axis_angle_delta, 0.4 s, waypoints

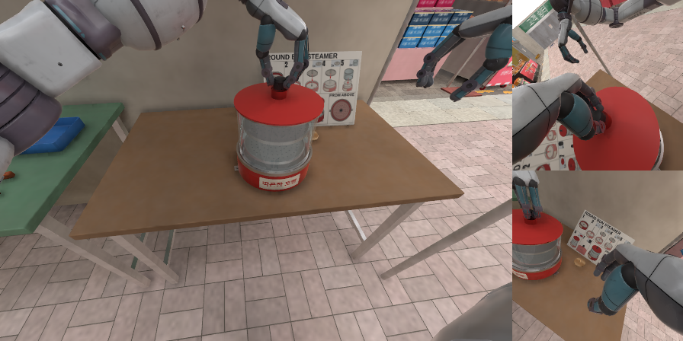R 496 -581 317, 1 17 -98, 100 -8 0, 54, tips 21 21 153, 34 95 155, 9 96 154. L 683 -266 309, 1 -1 -100, 49 87 -1, 21, tips 21 -36 153, 33 -76 154, 9 -78 154. Base. Camera 253 -30 490, 64 -26 -73, -37 -93 0

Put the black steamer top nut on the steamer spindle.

right position: -0.1 0.0 0.0; rotation: 0.71 -0.70 0.12 0.1; gripper: 5.5; thumb: 0.0 0.0 0.0; index: 0.0 0.1 0.0; middle: 0.0 0.1 0.0
left position: -0.3 0.0 -0.1; rotation: 0.09 0.10 -0.99 5.4; gripper: 0.6; thumb: 0.4 -2.8 -0.9; index: -0.2 1.3 -0.5; middle: -0.1 1.3 -0.5
base: 0.0 0.0 0.0
